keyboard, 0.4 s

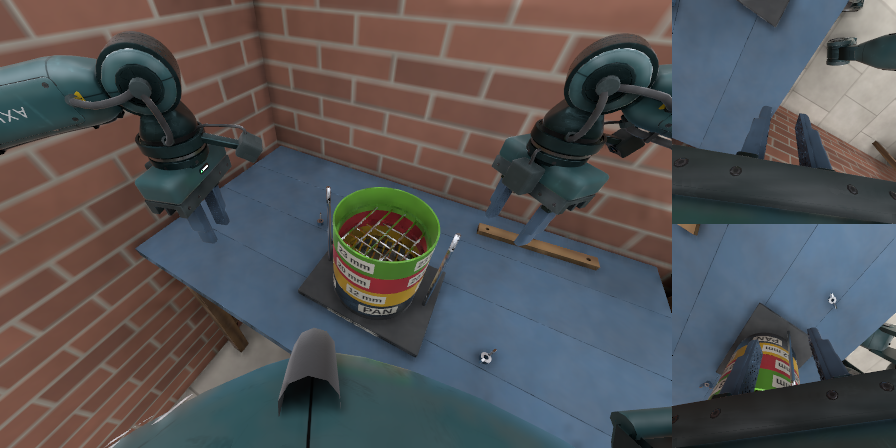R 268 293 286, 0 100 -1, 32 -1 -95, 52. L -185 290 277, 0 100 0, -20 0 -98, 28. Base. Head -4 46. Camera 531, 0 72 70, 100 0 0

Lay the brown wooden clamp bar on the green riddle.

R> d74 f36 w44 e15
